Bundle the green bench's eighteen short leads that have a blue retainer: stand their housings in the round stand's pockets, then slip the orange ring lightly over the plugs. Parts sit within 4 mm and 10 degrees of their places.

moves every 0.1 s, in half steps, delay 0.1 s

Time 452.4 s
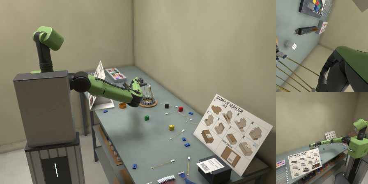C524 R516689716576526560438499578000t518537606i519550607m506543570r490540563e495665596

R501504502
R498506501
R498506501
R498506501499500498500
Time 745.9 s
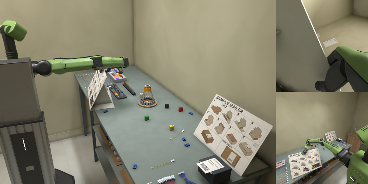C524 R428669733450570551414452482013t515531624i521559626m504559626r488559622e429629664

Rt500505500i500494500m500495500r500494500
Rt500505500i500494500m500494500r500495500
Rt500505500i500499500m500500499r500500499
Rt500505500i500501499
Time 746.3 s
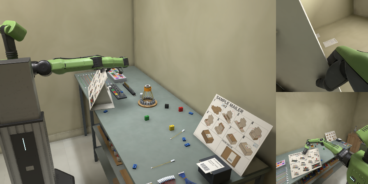C524 R428668733450570551414452482004t515536625i521554626m504554626r488554622e429629664

Rt500505498i499494498m500498499r500498499
Rt501512495i499490496m500494498r500499499
Rt502518492i499486494m500492497r500498499
Rt503521492m500494498r500498499
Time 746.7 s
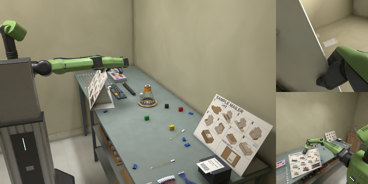C524 R428668733450570551414452482000t515538625i521552626m504554625r488553622e429629664

Ri499489495m500496498r500499500
R497500499t503521491
R492496498500496500500t502520492
R485492497497492499500r500498499
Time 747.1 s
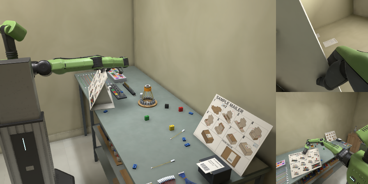C524 R428668733450570551414452482000t515539624i521551626m504552625r488552621e429629664

R480488497497490499500
R475486496497486499500
R468482495496482500500
R465482495495482498500
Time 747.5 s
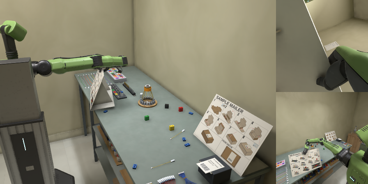C524 R424667732447571546415452476000t515539624i521551626m504552625r487552621e428627665

R469484494496484500500
R474486494496488500500
R478490494496490500500
R485492494498492501500
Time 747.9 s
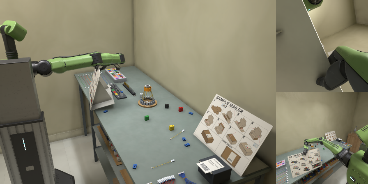C524 R418664731442573537418452468000t515539624i521551626m504552625r487552621e427623667

R492494498498496501500
hold
hold
hold
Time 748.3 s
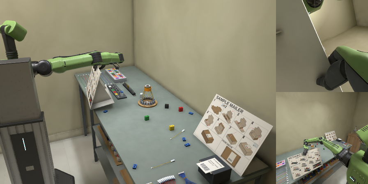C524 R416663730441573534420451466000t515539624i521551626m504552625r487552621e427622668

R500494500
R500482500e500484500
R499464498e500468500
R499450498e500456500
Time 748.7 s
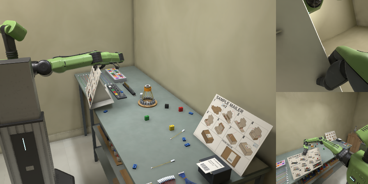C524 R416662731441573534420451466000t515539624i521551626m504552625r487552621e427621668

R499448498e500456500
R499454498e500458500
R499458498e500458500
R499458498e500458500
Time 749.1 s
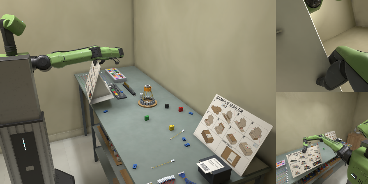C524 R416651731441573534420451466000t515539624i521551626m504552625r487552621e427611668

R499462498t502519493r501497499e500460500
R499476498e502470499
hold
hold
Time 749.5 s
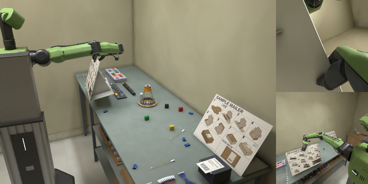C524 R416644730441573534420451466000t515539624i521551626m504552625r488552621e427603668

hold
hold
R497496499500500500500
B497500502
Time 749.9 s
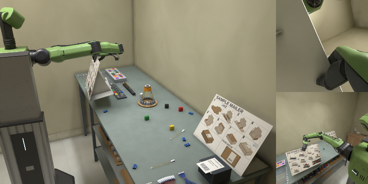C524 R416645730441573534420451466000t515539624i521551626m504552625r488552621e427603668

B489500508
R501498497 B478500517
B466499525
R498494492 B457499532
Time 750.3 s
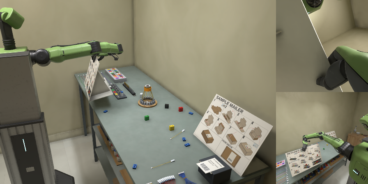C524 R414645730440573532420451464000t515539624i521551626m504552625r488552621e427603666

B448498538
B442498543
B436497547
R501498497t501519492r500496498 B434497550
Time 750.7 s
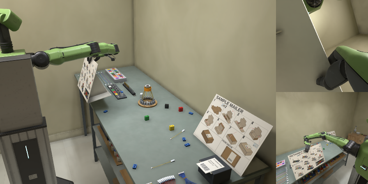C524 R407644721437573526424451457000t515539624i521551626m504552625r488552621e426603659

B432497551
B433497550
B436497549
B441497545
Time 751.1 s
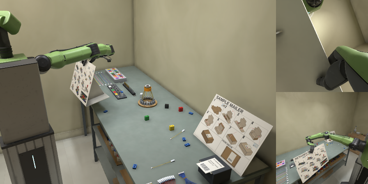C524 R398644705434573516433451445000t515539624i521551626m504552625r487551621e427603648

B447498539
B455498533
B465499527
B475499518
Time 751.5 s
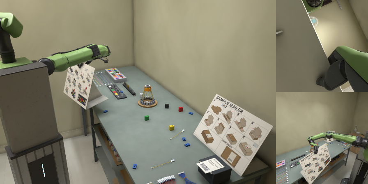C524 R393644692432573508440451437000t515539624i521551626m504552625r487551621e429603640

R500500504 B486499510
R500500502 B494500503
B492500498
B483500495
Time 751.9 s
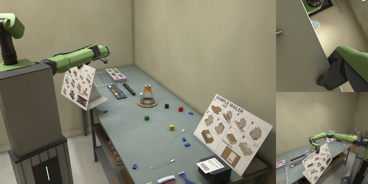C524 R393644688432573505442451435000t515539624i521551626m504552625r487551621e430603637

B472500491
B463500485
B454501480
B447501478
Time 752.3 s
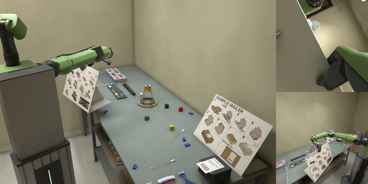C524 R402645680432573506441451436000t515539624i521551626m504552625r487551620e439603627

R504496498 B441501477
B436501476
B433502473
B431502472
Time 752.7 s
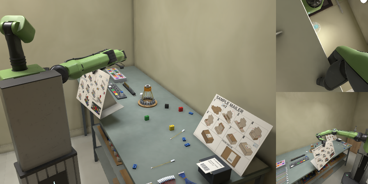C524 R428645658433573511437451440000t515539624i521551626m504552625r487551621e461603603

B430502473
B431502475
B434502476
B439502478
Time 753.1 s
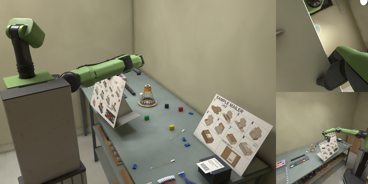C524 R458644629434573516432451445000t515539624i521551626m504552625r487551621e486603572

B443501480
Rt501518493i499488495m501495498r501496498 B450501483
R494500502 B458501485
B466501487
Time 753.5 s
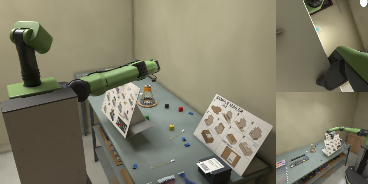C524 R478644606435573520429451449000t515539624i521551626m504552625r487551621e504603545

B475501492
B486500496
R497498503
hold
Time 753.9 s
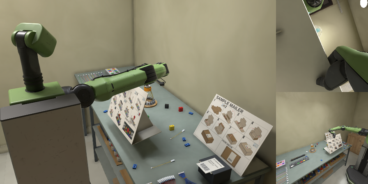C524 R490644591436573523427451452000t515538624i522551626m505551625r487551621e512603532

hold
hold
hold
hold
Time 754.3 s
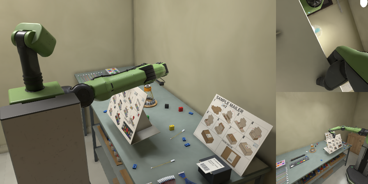C524 R489645592436573522427451452000t515538624i522551626m505551625r488551620e512603532

hold
hold
hold
hold
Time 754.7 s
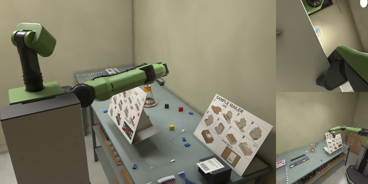C524 R489644592436573522427451452000t515538624i522551626m505551625r488551620e512603532

R499500498
R499510498e500512500
R500526500e500528500
R500542500e500542500
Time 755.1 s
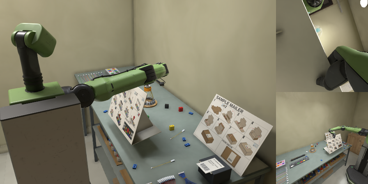C524 R489645592436573522427451452000t515538624i522551626m505551625r488551620e512604532

R500550500e500546500
R500552500e500548500
R500548500e500546500
R500540500e500544500
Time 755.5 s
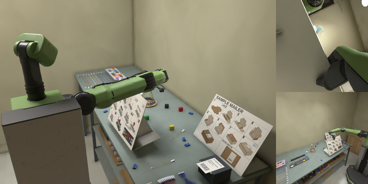C524 R489656592436573523427451452000t515538624i522551626m505551625r488551620e512614532

R500528500e498540501
R500512500
hold
hold
